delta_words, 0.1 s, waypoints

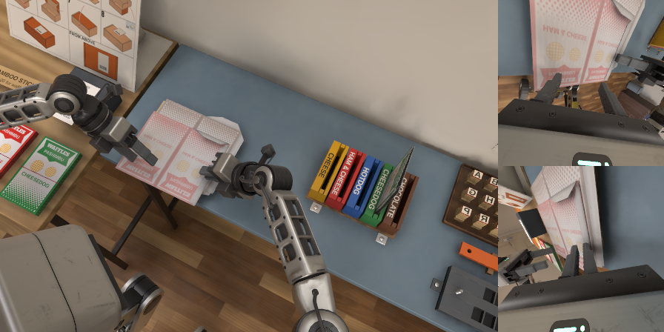R -97 863 371, -67 65 36, 58 76 -28, 9. L -245 829 395, 49 84 -24, 75 -55 -37, 70. Base. Camera 906, 0 91 41, 100 0 0

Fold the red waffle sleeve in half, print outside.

R left 2 down 22 near 3 tipnear 2 tipright 1 open 3 L left 40 down 6 near 3 tipaway 1 tipleft 2 B500500500
